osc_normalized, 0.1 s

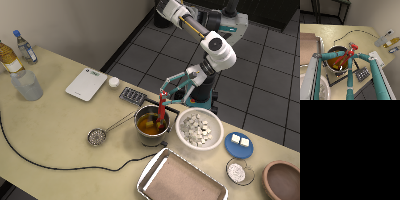R 705 -285 304, 37 -68 -63, -88 -48 0, 11, tips 0 -26 198, 4 2 198, -4 3 199. Base. Camera 1233 -253 1040, -57 -9 -82, -20 98 3

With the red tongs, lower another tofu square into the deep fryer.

[-0.003, 0.000, -0.008, 0.000, 0.000, 0.000, 0.72, 0.000, 0.000, 0.000, 0.000, 0.000, 0.000, 0.000, 0.000, 0.000, 0.000, 0.000, 0.000]
